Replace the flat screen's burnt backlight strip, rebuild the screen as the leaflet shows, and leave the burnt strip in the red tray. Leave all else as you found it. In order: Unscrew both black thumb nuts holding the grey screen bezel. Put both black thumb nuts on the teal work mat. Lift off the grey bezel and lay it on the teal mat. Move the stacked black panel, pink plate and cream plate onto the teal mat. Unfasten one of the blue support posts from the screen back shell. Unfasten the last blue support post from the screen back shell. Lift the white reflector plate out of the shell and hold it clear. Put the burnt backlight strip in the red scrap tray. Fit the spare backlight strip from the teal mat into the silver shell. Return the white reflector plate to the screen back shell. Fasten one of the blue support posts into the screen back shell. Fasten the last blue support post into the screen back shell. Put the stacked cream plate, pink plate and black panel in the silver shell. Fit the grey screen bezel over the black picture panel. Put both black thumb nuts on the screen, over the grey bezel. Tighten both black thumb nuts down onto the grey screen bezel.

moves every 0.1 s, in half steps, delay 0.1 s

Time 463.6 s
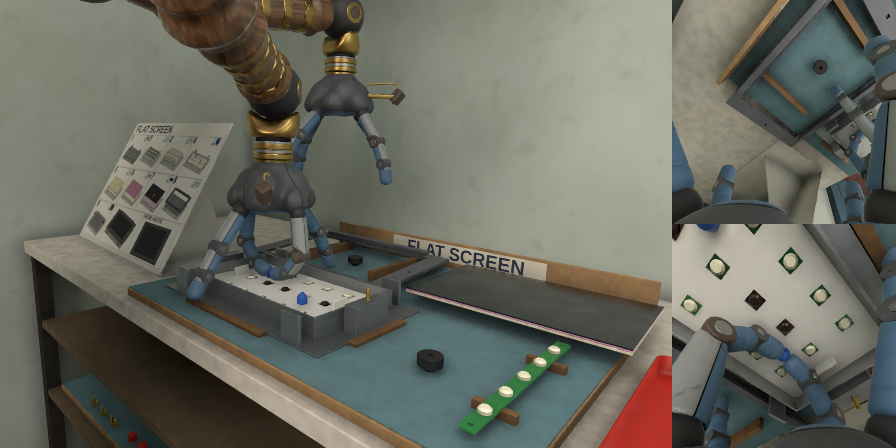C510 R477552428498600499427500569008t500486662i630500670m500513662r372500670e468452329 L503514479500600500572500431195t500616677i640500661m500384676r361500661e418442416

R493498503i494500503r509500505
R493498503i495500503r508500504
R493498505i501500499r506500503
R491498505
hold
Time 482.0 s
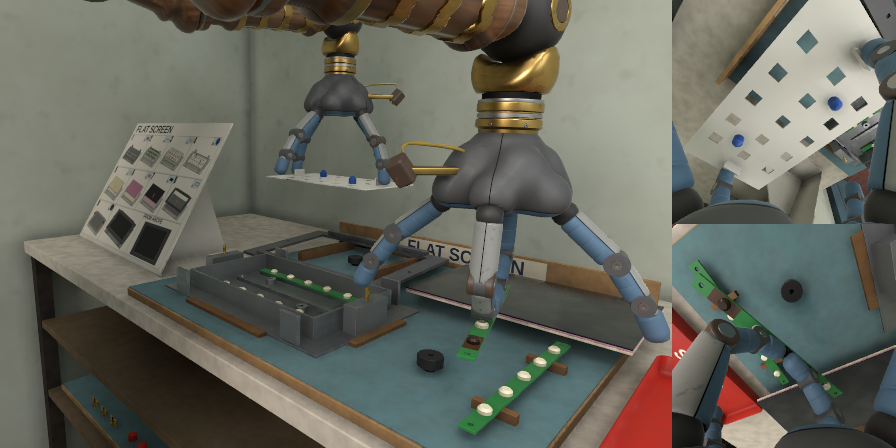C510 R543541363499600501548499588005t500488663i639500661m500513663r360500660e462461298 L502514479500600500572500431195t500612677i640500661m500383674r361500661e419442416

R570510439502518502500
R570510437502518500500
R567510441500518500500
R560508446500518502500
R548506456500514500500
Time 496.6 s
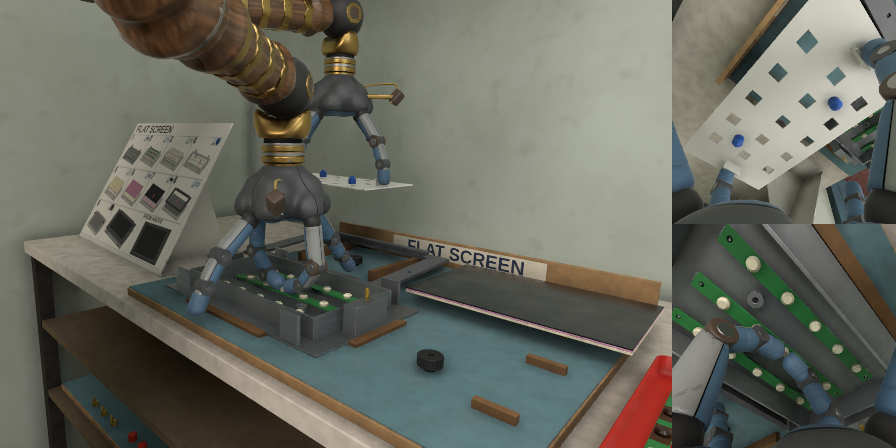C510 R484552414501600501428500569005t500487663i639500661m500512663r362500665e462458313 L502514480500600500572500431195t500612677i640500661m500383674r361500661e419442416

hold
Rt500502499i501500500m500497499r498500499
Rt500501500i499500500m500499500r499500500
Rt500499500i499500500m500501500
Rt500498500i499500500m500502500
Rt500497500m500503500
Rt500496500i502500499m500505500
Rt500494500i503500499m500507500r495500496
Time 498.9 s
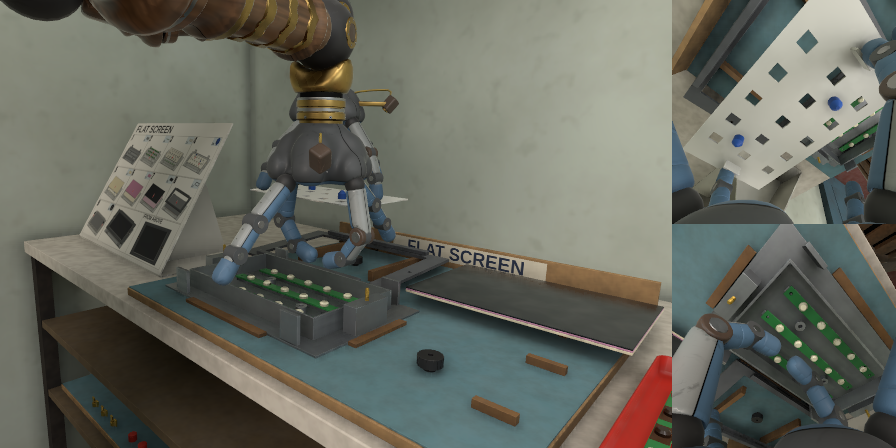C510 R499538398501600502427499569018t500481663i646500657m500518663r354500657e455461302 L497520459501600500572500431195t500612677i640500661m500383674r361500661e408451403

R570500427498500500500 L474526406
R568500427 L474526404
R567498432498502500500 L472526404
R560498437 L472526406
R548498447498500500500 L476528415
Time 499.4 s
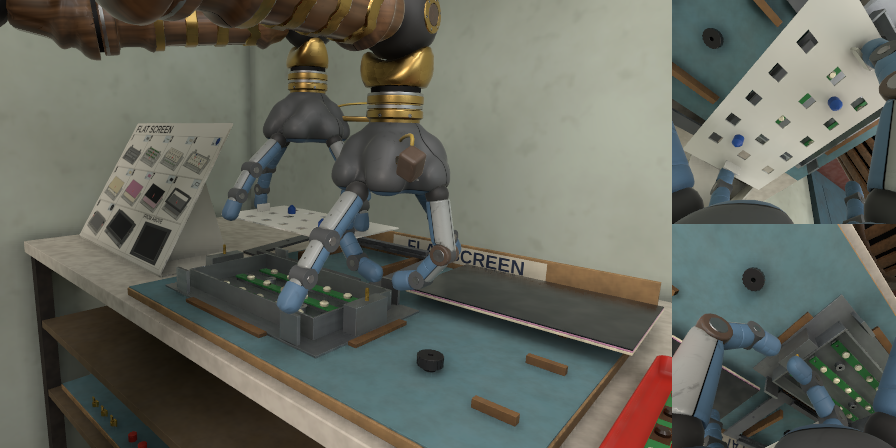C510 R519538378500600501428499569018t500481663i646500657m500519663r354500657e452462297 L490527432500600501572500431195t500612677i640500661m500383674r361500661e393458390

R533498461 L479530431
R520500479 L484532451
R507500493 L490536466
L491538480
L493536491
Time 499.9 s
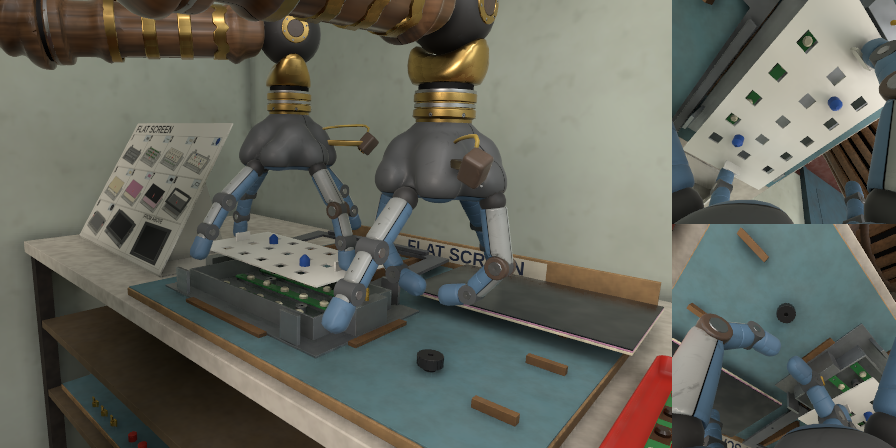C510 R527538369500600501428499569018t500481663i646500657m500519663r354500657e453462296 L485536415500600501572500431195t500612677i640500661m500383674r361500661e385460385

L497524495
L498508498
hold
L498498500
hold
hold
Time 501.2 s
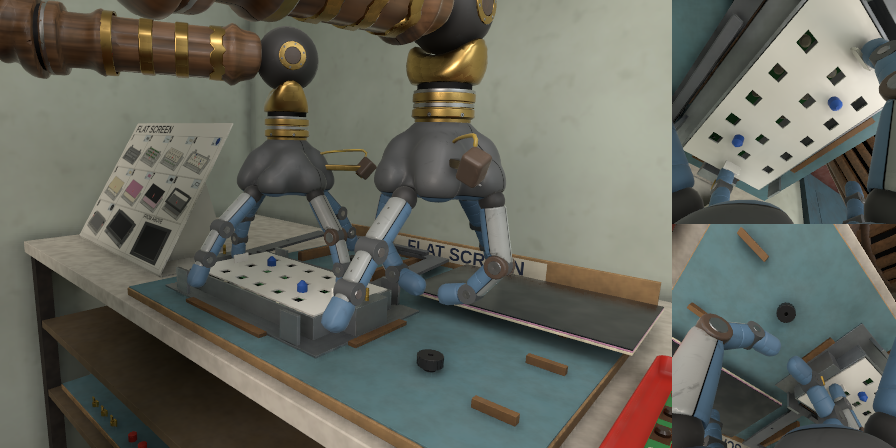C510 R527538369500600501428500569018t500481663i646500657m500519663r354500657e453462296 L485544414500600500572500431195t500612677i640500661m500383674r361500661e385460385

L498512500
R496498499 L498512500
L496508499
hold
hold
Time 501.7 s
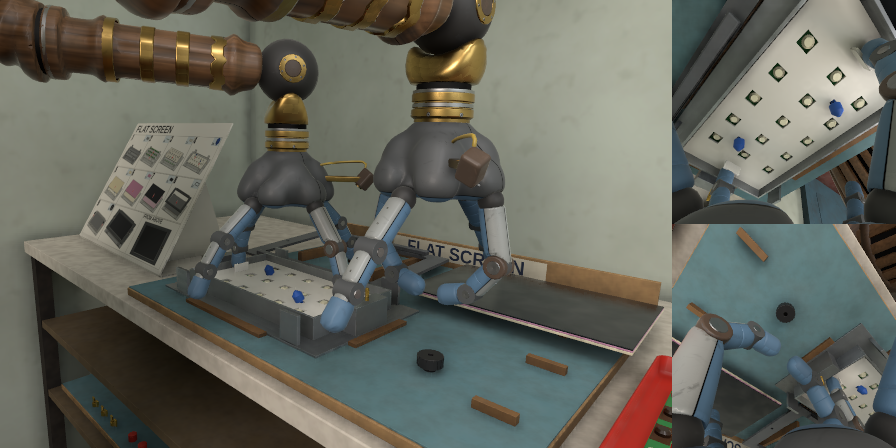C510 R527538369500600501428500569018t500481663i646500657m500519663r354500657e453462296 L485547414500600500572500431195t500612677i640500661m500383674r361500661e386460385

hold
hold
L498498498
L498500498
hold
L500502500
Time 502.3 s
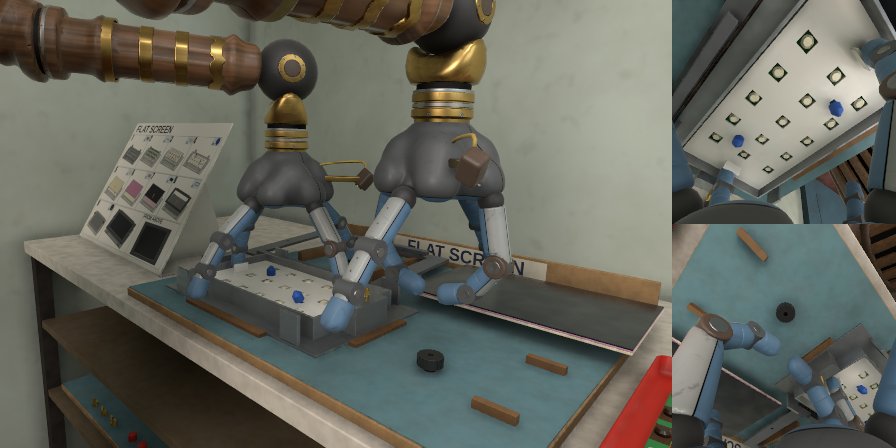C510 R527538369500600501428500569018t500481663i646500657m500519663r354500657e453462296 L485547414500600500572500431195t500612677i640500661m500383674r361500661e385460385

hold
L498500498
hold
L496500499
hold
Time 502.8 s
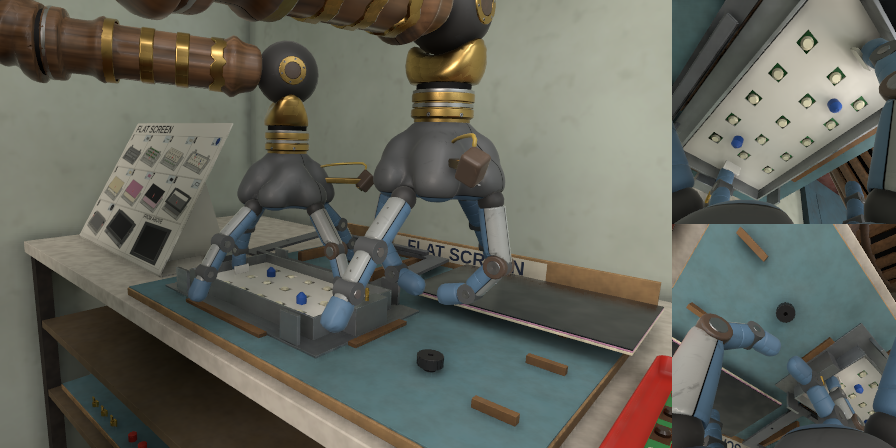C510 R527538369500600501428500569018t500481663i646500657m500519663r354500657e453462296 L485548413500600500572500431195t500612677i640500661m500383674r361500661e386460385

L498500500
Lt500502499m500498499
Lt500504498m500497498
Lt500505498m500496498
Lt500503498
Lt500501500m500499500
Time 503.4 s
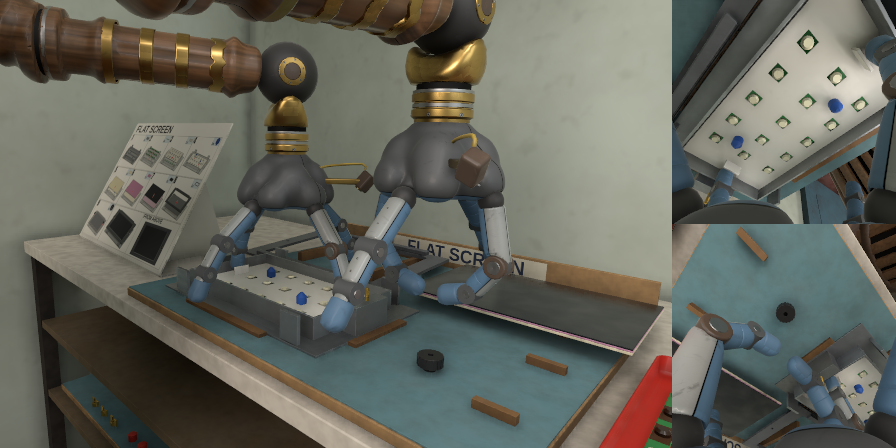C510 R527538369500600501428500569018t500481663i646500657m500519663r354500657e453462296 L485548414500600500572500431195t500616675i640500661m500380673r361500661e386460385

Lm500501501
Lt500501501m500502502
Lt500501500
Lt500502499
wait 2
Rt500505500m500495500 L498480500
L498460500
R498498500t500505500m500495500 L499452506500504500500
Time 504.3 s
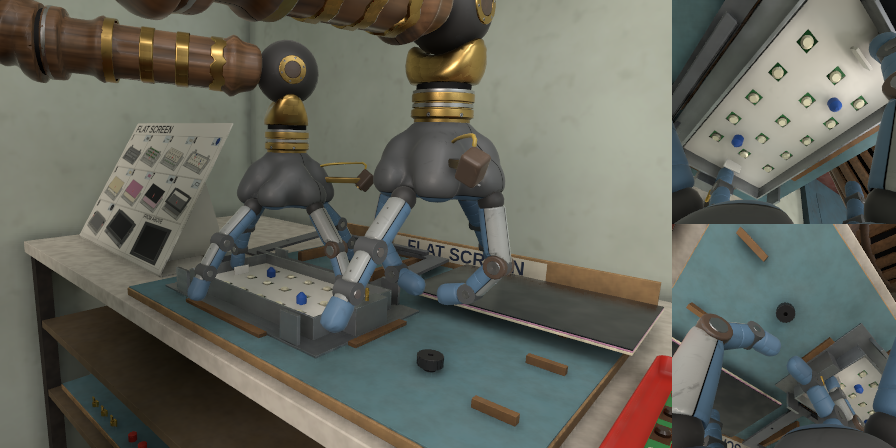C510 R527538369500600501428500569016t500482663i646500657m500518663r354500657e453462296 L485546413500600500572500431195t500619674i640500661m500381674r361500661e385460385

R496498501t500505500m500495500 L502452513500510502500
R485498514t500505500m500495500 L506454523500516502500
R472498530t500505500m500495500 L508458536500524500500
R459500550t500505500m500495500 L512460559500542500500
R444500563t500501499i500500501m500498498 L518464580500556500500
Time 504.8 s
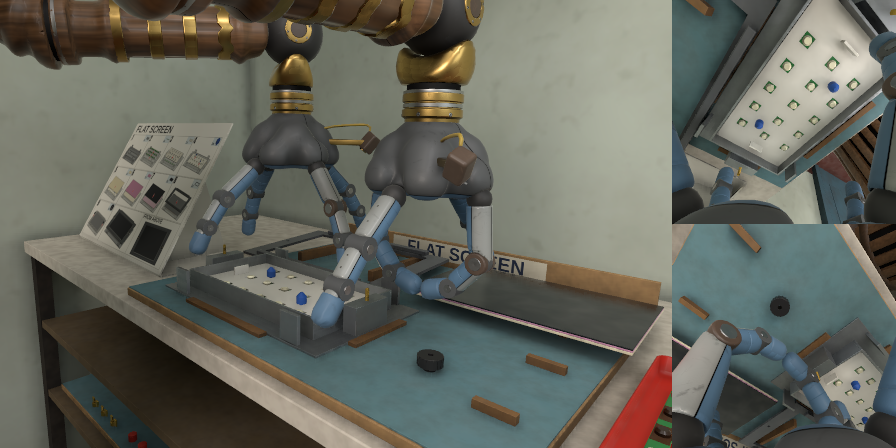C510 R525538372500600501428500569001t500490663i646500657m500511663r354500657e453462296 L486535417500600500565500424195t500619674i640500661m500381674r361500661e387460386

R437498572t500504497i497500503m500494495r504500503 L522468595500564500500
R436498576t500502498i493500506m500496497r506500505 L523472599500568500500
R434498576i493500506r506500505 L523472601500570500500e552474560
R432498575i492500506r505500504 L523470601502572500500
R432498575i492500506r505500504 L523470601502570500500
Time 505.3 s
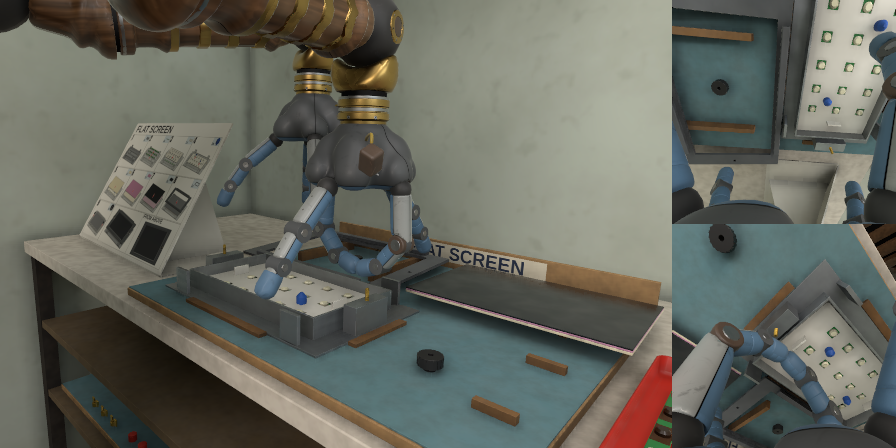C510 R507538393500600500428500569000t500492663i641500662m500508663r359500661e457461302 L493525445500600499504499400195t500619674i640500661m500381674r361500661e399455398

R434498576r506500504 L524472598500570500500
R434498574i495500503r505500504 L522474593500566498500
R434498574r505500504 L520476585502560498500
R437498572m500497498 L515480564502546498500
R439500569 L509484542502530500500
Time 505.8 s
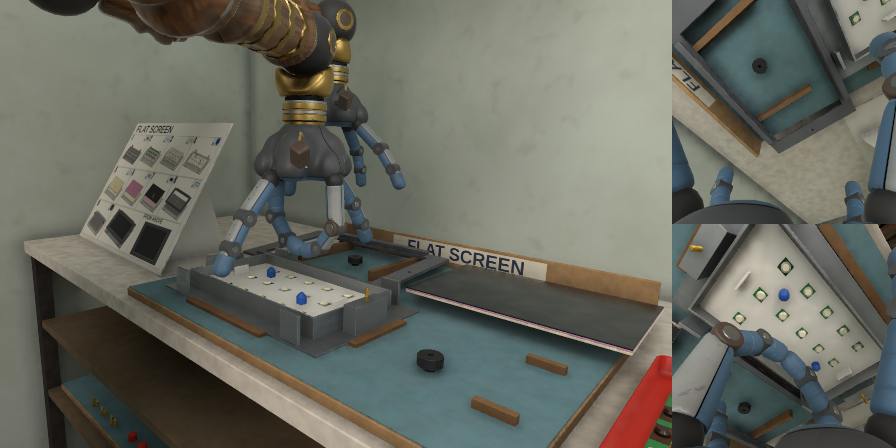C510 R489539414501600500428501569000t500492663i632500668m500508663r366500667e463458314 L499519472500600499441499419195t500619674i640500661m500381674r361500661e411446415

R450502554t500501499 L503490519502514500500
R465506539
R482512521
R493518505i500500501
Rm500498498
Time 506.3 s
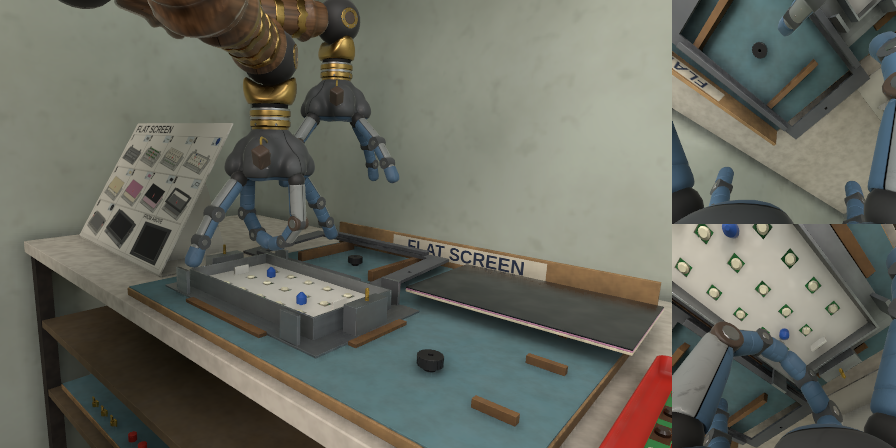C510 R477541428501600500428501569000t500492663i632500668m500508663r368500669e466454326 L501517478500600500431500428195t500619674i640500661m500381674r361500661e414443419

R501502496
hold
Ri500500499
hold
Ri500501500
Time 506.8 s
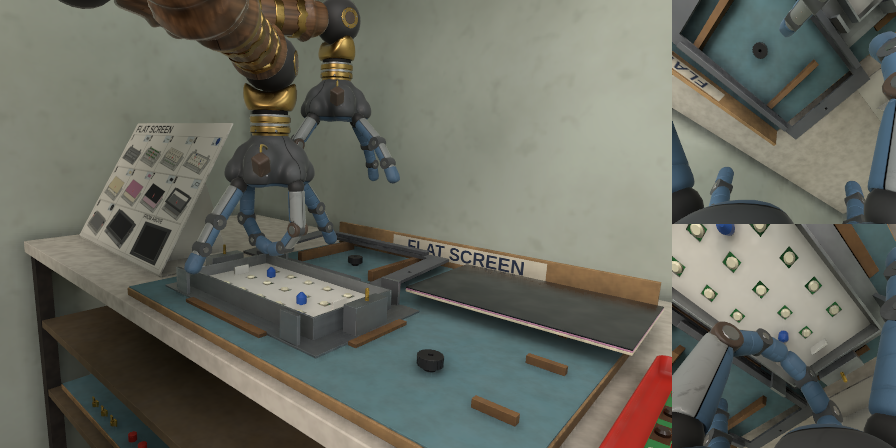C510 R477543428500600500428500569000t500492663i631500669m500508662r368500669e466454326 L501517478500600500431500428195t500619674i640500661m500381674r361500661e414443419

L501498496
R501498496
Ri499500500
hold
hold
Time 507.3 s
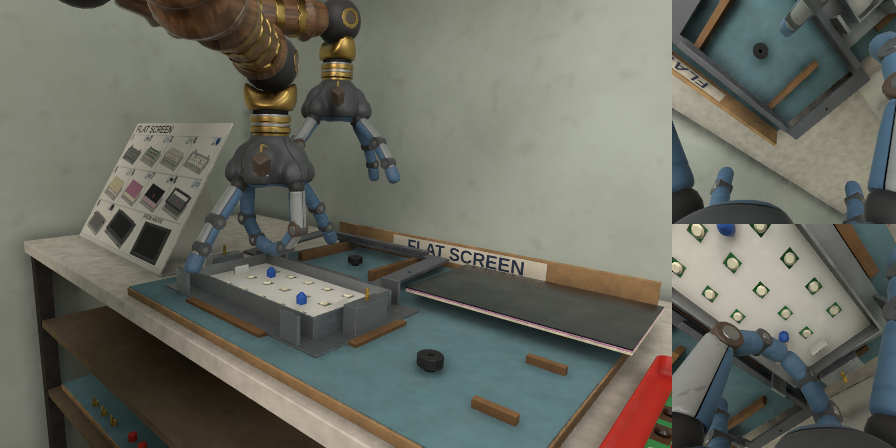C510 R477543428500600500428500569000t500492663i631500669m500508662r368500669e466454325 L501517478500600500431500428195t500619674i640500661m500381674r361500661e414443419

R501510496
R501520496
R500522498500500500500
R500518498
R498512498500500500500
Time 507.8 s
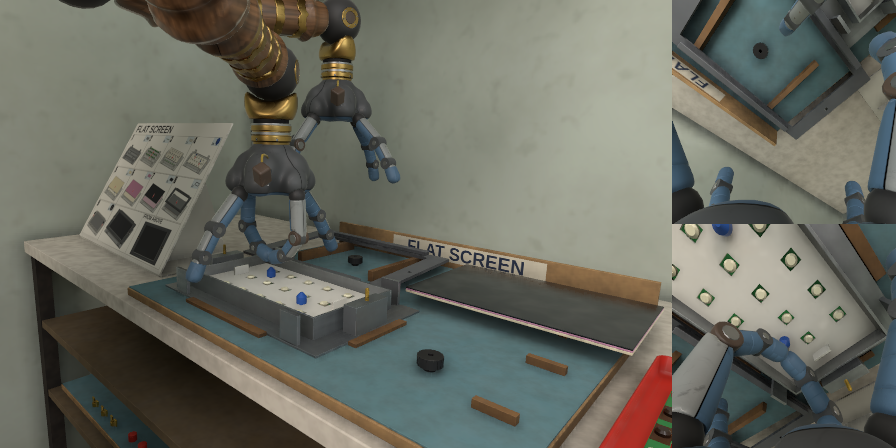C510 R478546428500600500428500569000t500492663i631500668m500508662r368500669e466454326 L501517478500600500431500428195t500619674i640500661m500381674r361500661e414443419

R498508498
R499506496
R499508496t500503498m500494496
R499510496t500506496i496500503m500489493r504500502
R499512496t500507496i494500504m500489493r507500504
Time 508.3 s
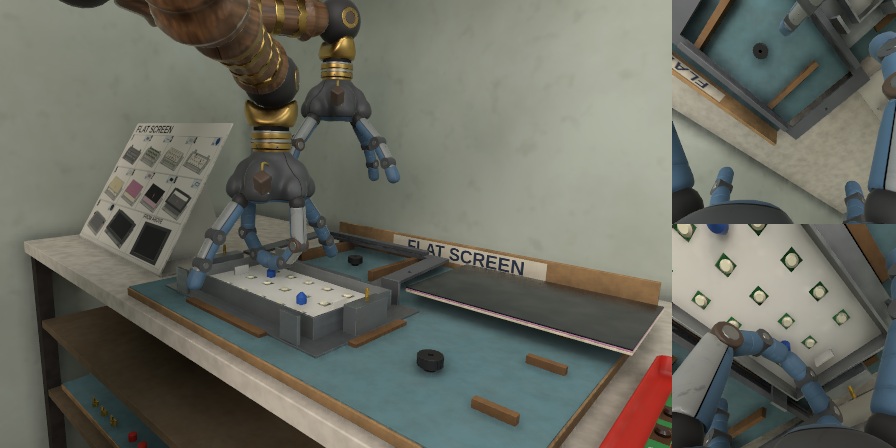C510 R478548428500600500428500569000t500492662i631500668m500508662r368500669e467453327 L501517478500600500431500428195t500619674i640500661m500381674r361500661e414443419

Ri492500504r508500505
R499510496i492500505m500489493r508500505
Ri492500504r508500504
Ri494500503
R499508496i494500503
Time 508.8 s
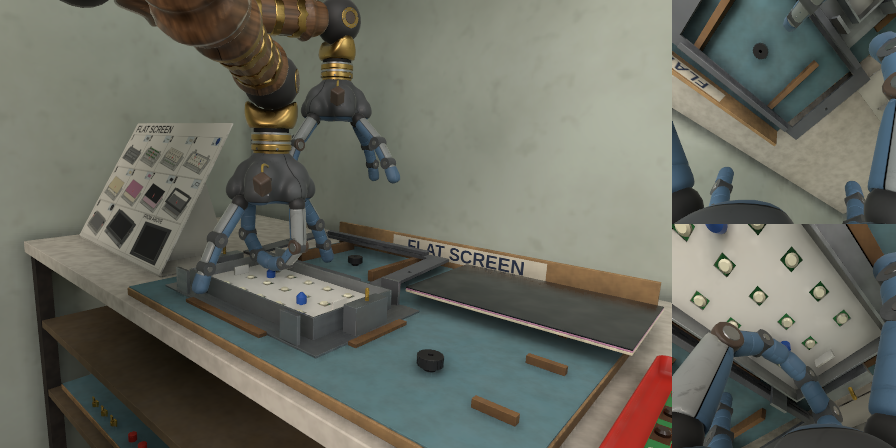C510 R477549428500600500428500569000t500493661i623500674m500507661r377500674e467453327 L501517478500600500431500428195t500619674i640500661m500381674r361500661e414443419

R499496496r503500501
R501484492
R507480485
R511482473t500507495
R515486460
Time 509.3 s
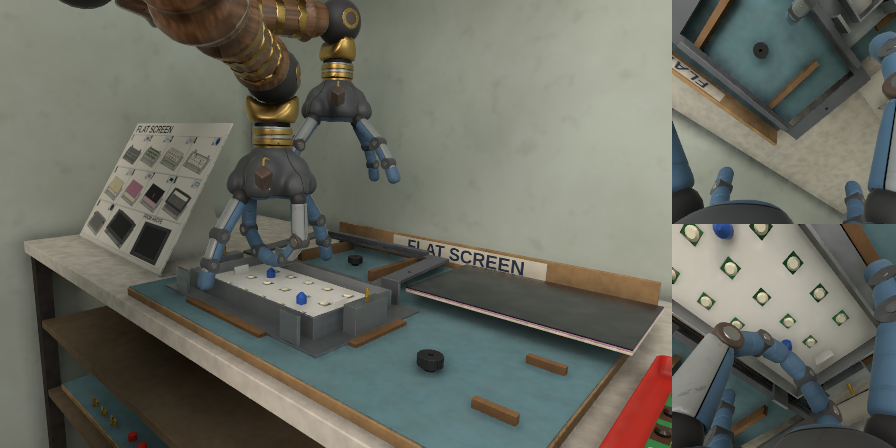C510 R478546427500600500428500569000t500493662i616500677m500507662r384500677e466454325 L501517478500600500431500428195t500619674i640500661m500381674r361500661e414443419

R521490449
R530496434
R534500423
R533502427t500505496i496500501m500491494r504500502
R529502436t500500499i494500502m500498498r508500503
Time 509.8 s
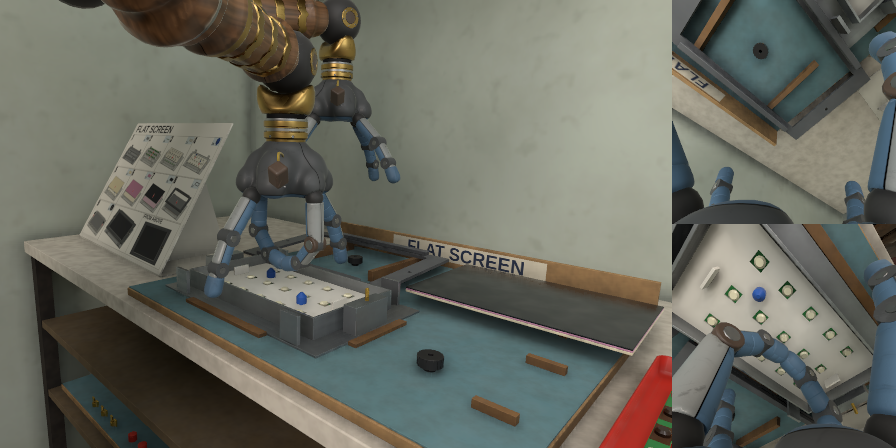C510 R485544411500600501428499569000t500493662i616500677m500507662r384500677e460459311 L501517478500600500431500428195t500619674i640500661m500381674r361500661e414443419

R520504453i503500499m500499499r498500499
R513504470t500500499i511500495r490500495
R510508479i515500493r485500493
R505512485i512500494r487500494
R502512490i508500495r491500495
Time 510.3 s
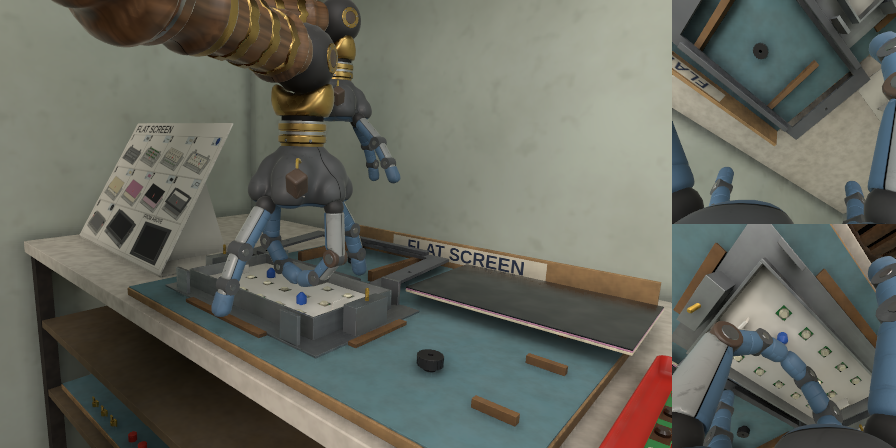C510 R491546400500600500428500569000t500492662i621500674m500508662r379500674e455461303 L501517478500600500431500428195t500619674i640500661m500381674r361500661e414443419

R501510496t500501499i505500497
R500510498r497500498
R498508498i503500498
R498510498t500503499i502500498m500497498r497500498
R498512498t500503499i502500498m500496498
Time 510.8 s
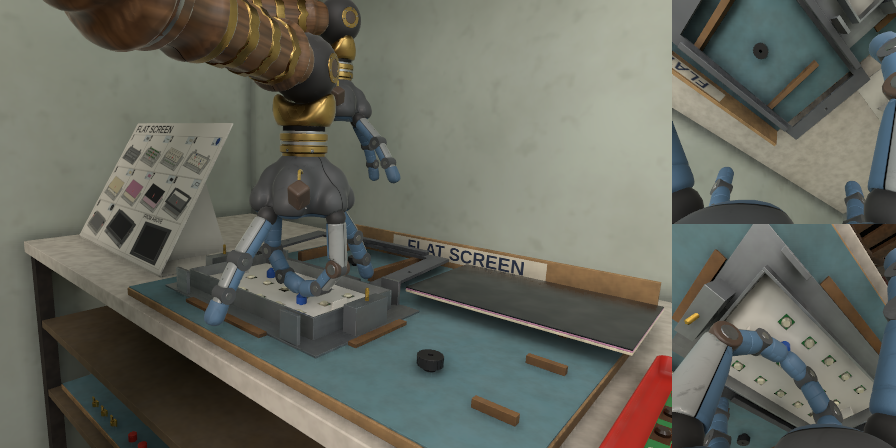C510 R491548399500600500428500569000t500491662i630500669m500508661r370500669e454461303 L501517478500600500431500428195t500619674i640500661m500381674r361500661e414443419

hold
Ri502500499
hold
Rr499500500
R496506497t500503500i501500500m500495499r498500499 L501500496
R496492497i502500499r497500498 L502512488500500498500
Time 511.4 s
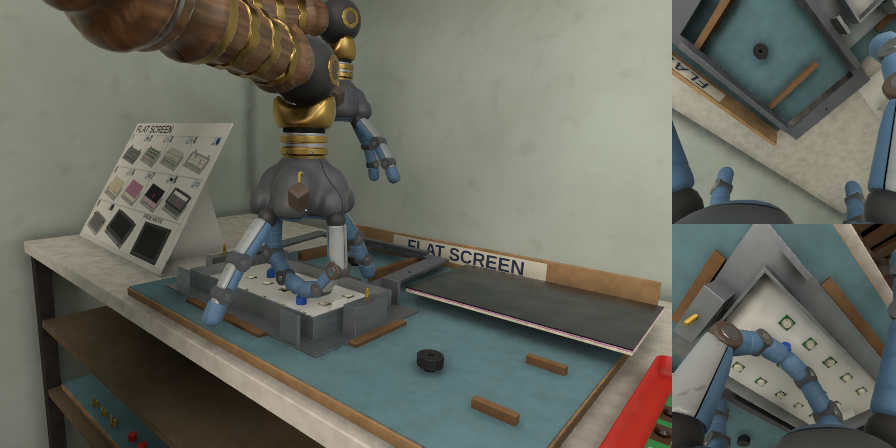C510 R491549399500600500428500569000t500492661i633500667m500507661r367500667e455461303 L501517478500600500431500428195t500619674i640500661m500381674r361500661e414443419

R498474498i503500498r497500498 L504528478
R504460499500502500500t500504498i503500498m500495497r497500497 L508546467503500496500
R508454499500506500500t500504497m500494496r498500498 L512554457505500495500
R522462500500514500500t500505496i501500499m500493495r499500499 L510558455505502495500
R538472501500520500500t500505496i499500501m500492494r500499500 L510556457505502495500
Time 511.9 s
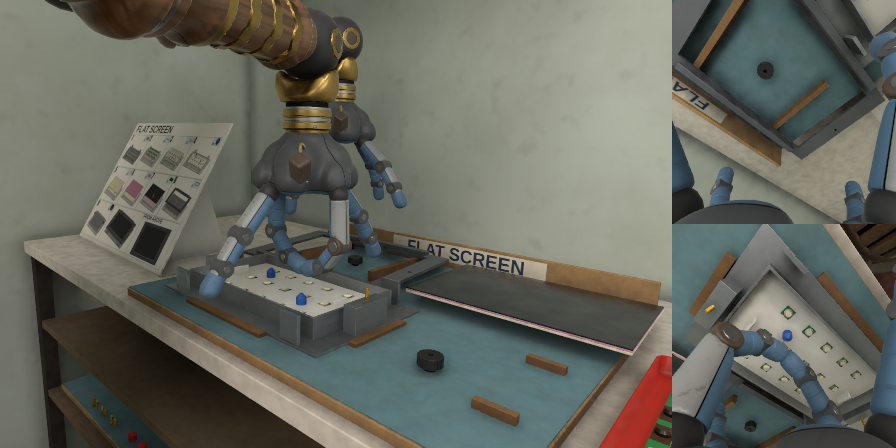C510 R492541399500600500429500571000t500492663i637500665m500508663r364500665e454461302 L503527471502600502431502428195t500619674i640500661m500381674r361500661e413445415

R560482504500532500500t500506495r501500501 L508546467
R580490506500544502500i498500501m500491493 L506530477503500496500
R594496506500550502500t500503498i493500505m500496497r508500505 L502514488
R601502505500554500500t500501499i496500503m500498498r508500505
R603502506500556498500i495500503 L498498498
